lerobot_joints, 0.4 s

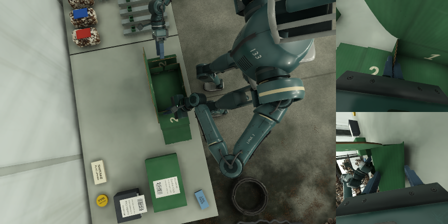R joints 82 53 -91 101 -54 47 -161, 469 -91 916, 3 79 -62, 18 -61 -77, 67. L joints 77 53 -99 128 -153 78 -88, 475 196 859, 70 8 -71, 10 -99 0, 2. Torso joints 338. Base. Camera 480 335 1822, -2 -14 -99, -99 11 0
{"right_j1.pos": 81.6, "right_j2.pos": 52.8, "right_j3.pos": -91.3, "right_j4.pos": 100.8, "right_j5.pos": -53.8, "right_j6.pos": 47.3, "right_j7.pos": -160.6, "right_grip.pos": 61, "left_j1.pos": 77.4, "left_j2.pos": 52.6, "left_j3.pos": -99.0, "left_j4.pos": 127.9, "left_j5.pos": -153.3, "left_j6.pos": 78.5, "left_j7.pos": -87.7, "left_grip.pos": 2, "t1.pos": 337.6, "forward.pos": 0.0, "left.pos": 0.0, "turn_left.pos": 0.0}

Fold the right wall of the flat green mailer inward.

{"right_j1.pos": 80.1, "right_j2.pos": 48.4, "right_j3.pos": -93.6, "right_j4.pos": 103.3, "right_j5.pos": -54.3, "right_j6.pos": 38.9, "right_j7.pos": -159.1, "right_grip.pos": 75, "left_j1.pos": 76.6, "left_j2.pos": 52.3, "left_j3.pos": -99.7, "left_j4.pos": 127.4, "left_j5.pos": -154.8, "left_j6.pos": 78.0, "left_j7.pos": -87.4, "left_grip.pos": 0, "t1.pos": 336.5, "forward.pos": 0.2, "left.pos": 0.0, "turn_left.pos": 0.0}
